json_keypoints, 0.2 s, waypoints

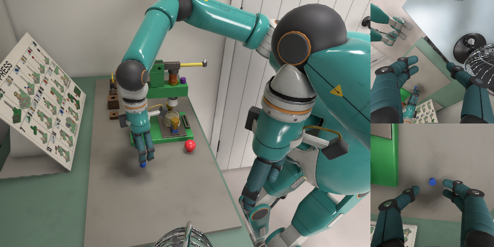R 554 -124 68, -4 5 -100, -8 100 5, 46, tips 0 -35 146, 12 29 147, -12 29 147. L 446 223 269, 0 0 -100, 81 58 0, 56, tips 0 37 145, 12 -36 146, -12 -36 147. Base. Camera 674 430 599, -33 -72 -61, -92 38 5
{"right": {"points": [558.4, -129.9, 188.1, 556.4, -156.9, 66.6, 551.1, -90.9, 70.1], "thumb": [0.0, -34.6, 146.3], "index": [11.5, 28.8, 147.0], "middle": [-11.5, 28.9, 146.7]}, "left": {"points": [445.5, 223.1, 388.7, 476.7, 245.1, 268.8, 414.9, 200.9, 268.7], "thumb": [0.0, 37.3, 145.5], "index": [11.5, -35.8, 146.3], "middle": [-11.5, -36.0, 146.8]}, "base": [0.0, 0.0, 0.000]}

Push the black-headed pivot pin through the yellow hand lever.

{"right": {"points": [561.4, -132.8, 244.1, 558.6, -161.5, 123.4, 554.9, -98.8, 124.9], "thumb": [0.0, -30.6, 145.5], "index": [11.5, 29.1, 147.0], "middle": [-11.5, 28.7, 146.9]}, "left": {"points": [445.2, 223.4, 388.7, 476.6, 245.4, 268.8, 414.6, 201.1, 268.6], "thumb": [0.0, 37.5, 145.5], "index": [11.5, -35.8, 146.2]}, "base": [0.0, 0.1, 0.000]}
